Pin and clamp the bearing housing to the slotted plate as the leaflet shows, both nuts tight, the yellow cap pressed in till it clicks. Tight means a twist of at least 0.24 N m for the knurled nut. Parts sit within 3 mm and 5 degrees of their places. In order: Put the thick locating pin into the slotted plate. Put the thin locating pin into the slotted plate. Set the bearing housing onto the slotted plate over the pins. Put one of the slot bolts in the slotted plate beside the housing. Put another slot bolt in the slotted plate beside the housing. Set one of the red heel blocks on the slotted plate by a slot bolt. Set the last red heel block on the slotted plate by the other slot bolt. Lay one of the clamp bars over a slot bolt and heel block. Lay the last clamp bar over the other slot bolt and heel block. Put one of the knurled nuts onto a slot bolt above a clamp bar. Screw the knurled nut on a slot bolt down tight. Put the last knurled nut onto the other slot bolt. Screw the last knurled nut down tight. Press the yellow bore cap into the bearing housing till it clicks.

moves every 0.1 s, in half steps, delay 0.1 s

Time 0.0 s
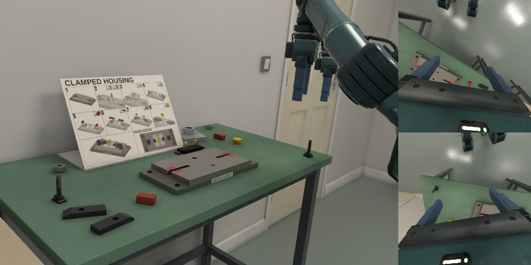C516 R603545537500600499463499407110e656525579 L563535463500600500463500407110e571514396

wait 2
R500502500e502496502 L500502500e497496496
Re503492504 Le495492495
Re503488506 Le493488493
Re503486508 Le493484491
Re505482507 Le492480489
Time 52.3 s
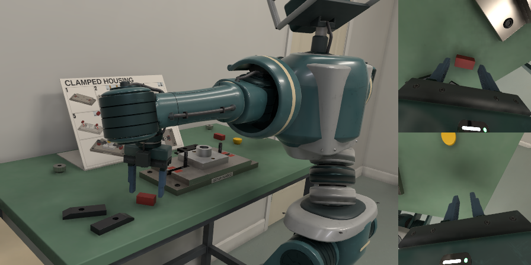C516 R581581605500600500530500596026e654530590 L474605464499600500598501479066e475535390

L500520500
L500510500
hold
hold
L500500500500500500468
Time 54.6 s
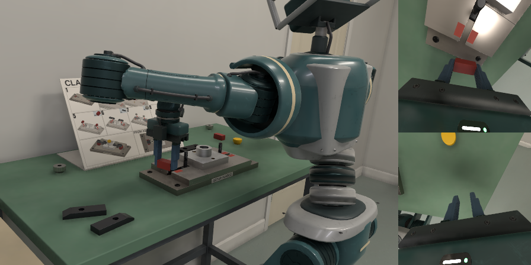C516 R580581605500600500530500596026e654530590 L485594492500600499583500444046e457525423

L522514553502522500500
L512518529502512500500e498500541
L504518512
L498510502500502500500
hold
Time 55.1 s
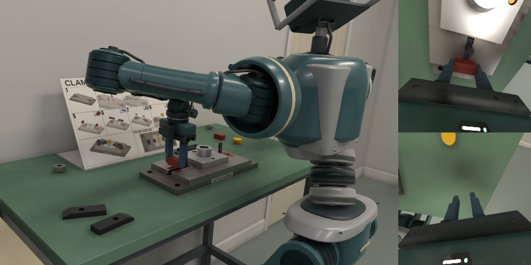C516 R581581605500600500530500596026e654530590 L490598504500600500572500430046e455524439

hold
hold
L502502498
L502504498500498500500
L502506500
L500506500
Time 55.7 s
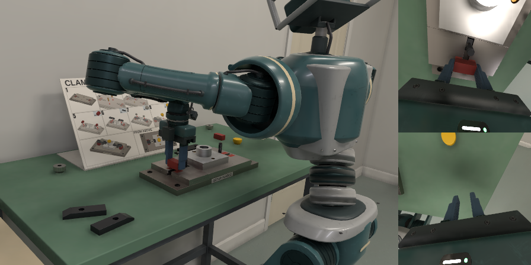C516 R581581605500600500530500596026e654530590 L490599504500600500572500430046e455525439

L500508500
L500508500
hold
hold
L500504500500500498514
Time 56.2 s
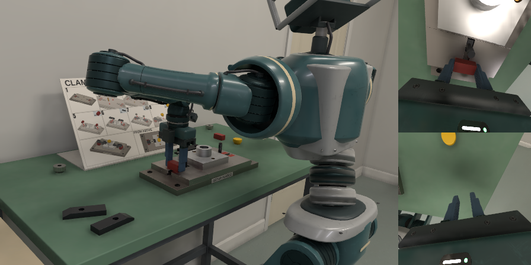C516 R581581605500600500530500596026e654530590 L490600504500600500572500430046e455526440

hold
hold
hold
hold
hold
R488502504500494500540 L500488500
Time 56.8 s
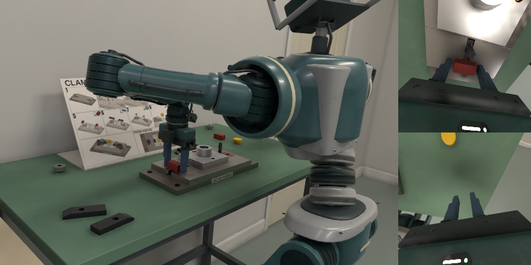C516 R581581605500600500530500596026e654530590 L490601504501600500572500430060e455526440

R473508510500484500500 L500476498
R452516519500470500500 L498454498
R431522528500458500500 L493436495
R418530534500448500500 L479428483
R410534535500444500500 L465432469
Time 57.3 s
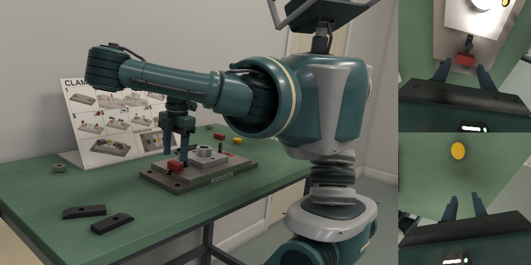C516 R569585610500600500505500600038e645528595 L489590503500600500572500430060e455522437

R408536535502442502500e405492528 L447450453e515490423
R406538538502442502500e402496522 L433470439e521504410
R404538538500442502500e401502516 L425486430
R406538536500444502500 L423498430
R412532535500446502500 L421500430
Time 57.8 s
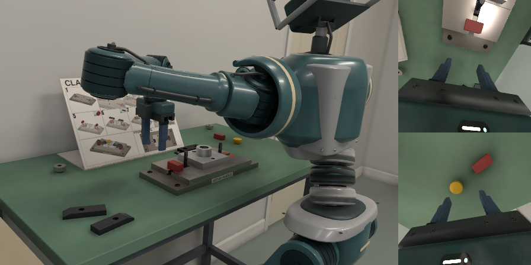C516 R545595620500600500455500589066e620527602 L473580489501600500572500431060e460522416

R422528533502450500500 L421500430
R443518524502464502500 L423500430
R464512515502476502500 L423500430
R483504508 L430500435
L439500444
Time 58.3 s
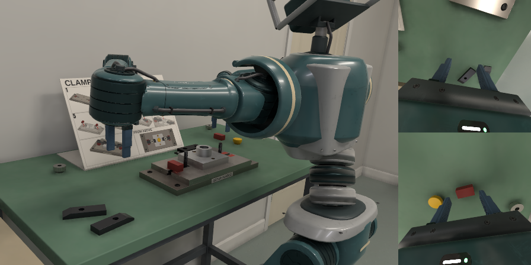C516 R530600626500600501427500569066e600531602 L452580471501600500572500430060e469529398

R500500500500500500500 L456500460
L472500476
L486500490
hold
hold
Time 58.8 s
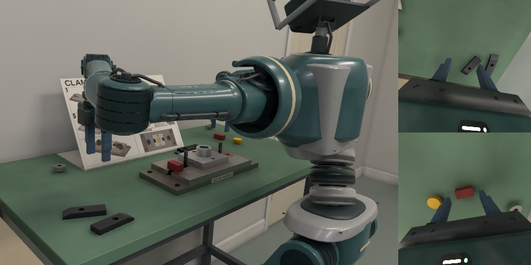C516 R529600626500600501427500568066e599531602 L443580463500600500572500430060e472532393

hold
R500514502
R502530500
R502538500
R500534500
R500528500
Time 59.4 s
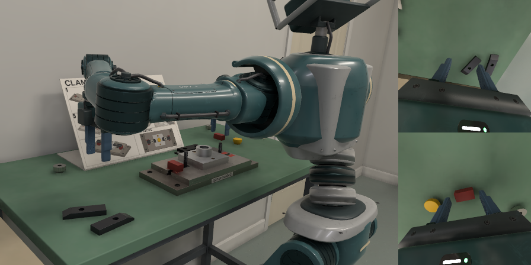C516 R530605626500600501427500569066e599533602 L443580463500600500572500431060e472532394

R498520500500500502500
R498512500
R500504500
hold
R500498500500500500468
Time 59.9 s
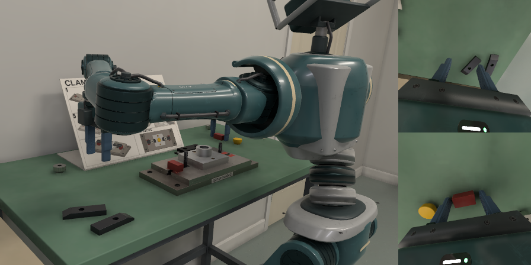C516 R529610626499600501427499568066e599535602 L443580463500600500572500431060e472532394

hold
hold
hold
hold
hold
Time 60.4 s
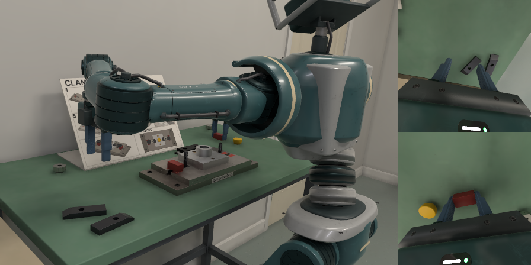C516 R529610626500600501427499568046e599535602 L443580463500600500572500431060e472532394

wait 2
R500490498
R501476494
R501452480
R502434459 L500500498
R503436433
R505452410
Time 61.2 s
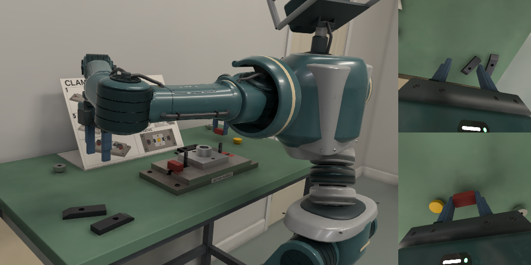C516 R530601622499600501427499568046e601531602 L443580463500600500572500430060e472532394

R505474396e514478500
R504490390498502498500e506482499
R504498390
R504498390
R504498388
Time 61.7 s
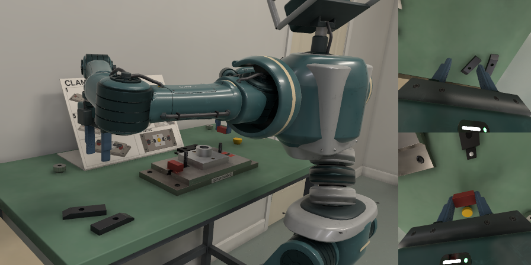C516 R530595596500600500428500569046e605526602 L443580463500600500572500431060e472532393

R504500388500502500500
R504500388
R505500392
R505500394e454492490
R504502400e445494486
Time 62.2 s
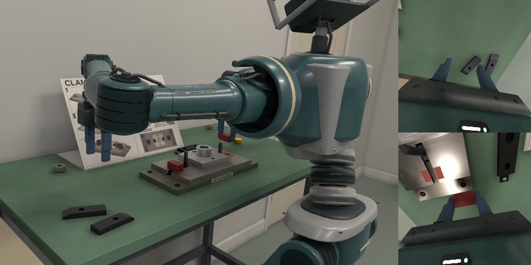C516 R531595567500600500428499570046e597525601 L443580463500600500572500431060e472532393

R503506421e452500487 L500500500
R502514443498502500500e462502487
R500518470e479506493
R498516488
R500510498
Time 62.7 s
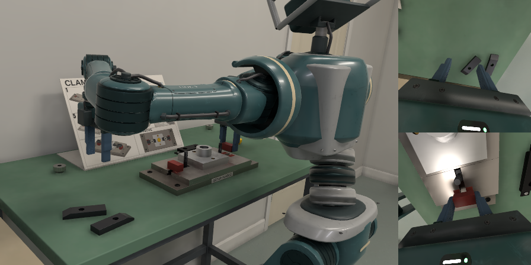C516 R531597548499600500429500570046e586525598 L443580463500600500572500431060e472532393

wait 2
R500498500
hold
R500502500
R500504500500498500500
R500506500
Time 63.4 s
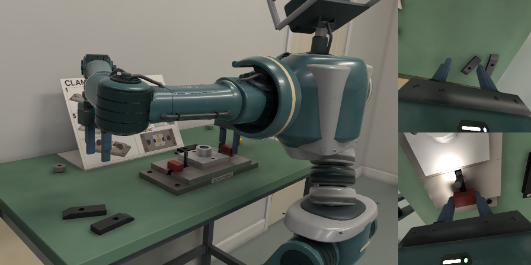C516 R531599548499600499429500570046e585526598 L443580463500600500572500431060e472532393

R500504500
R500506500
R500506500
R500504500
hold
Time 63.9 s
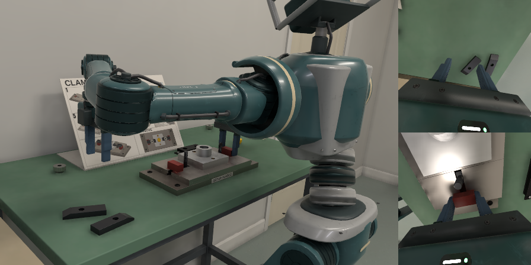C516 R531601548499600500428500570046e585527598 L443580463500600500572500431060e472532393

hold
R500502500500500500514
hold
hold
hold
hold
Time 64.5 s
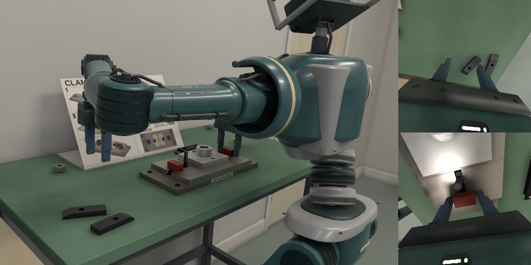C516 R531601548499600500428500570060e585527598 L443580463500600500572500431060e472532393

hold
R500490500 L499508494498506502492
R500476500 L498518484497512505500
R502452502 L498532470493520507500
R507434507 L497544462491526509500
R519428521 L494554456492532513500
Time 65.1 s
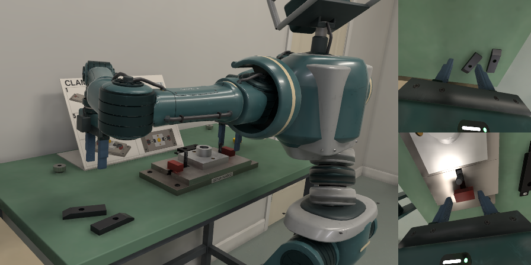C516 R532594548499600500428500570060e586524598 L443585459496600496564500423052e474533392

R534434540 L493558452492534513500
R551452557 L495556454492532513500
R561472570e603494515 L494548458494530513500
R566490579e611504510 L495536468495524511500e527516476
R568498581e611514502 L497522480497514507500
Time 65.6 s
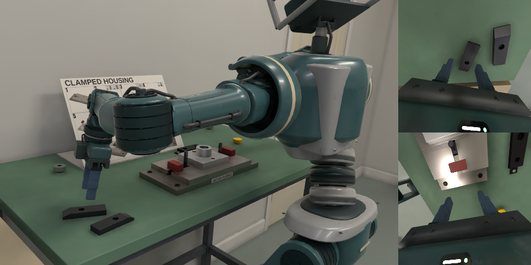C516 R543581562499600499428500570060e605519601 L441599447483598493539500408052e482536384

R568500583e610520494 L499510490499506504500
R568500581e605520487
R568500581
R568500581
R568500583
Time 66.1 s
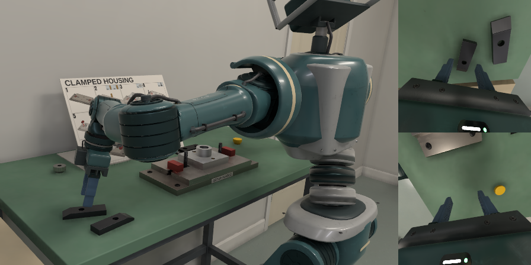C516 R562581584499600499428500570060e634524599 L441601445480598493535500406052e485538382

R566500581
R561500576
R554500567
R539500547
R524500529
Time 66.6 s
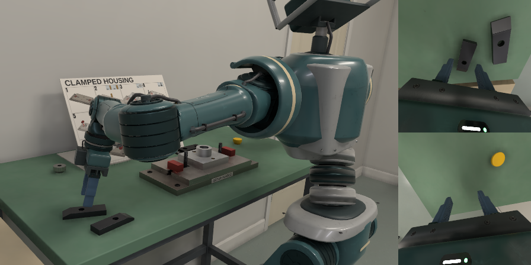C516 R578581603499600499429500570060e652530591 L441601445480598493535500406052e485538382

R512500514
hold
hold
hold
hold
L496508499500502500500
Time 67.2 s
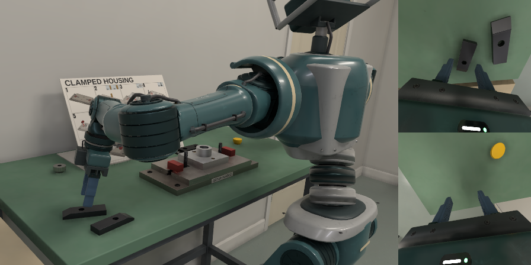C516 R581581606499600500429500570060e655531590 L441601445480598493535500406052e485538382

L492516497
L491528495
L493536497
L498532498
L500520500
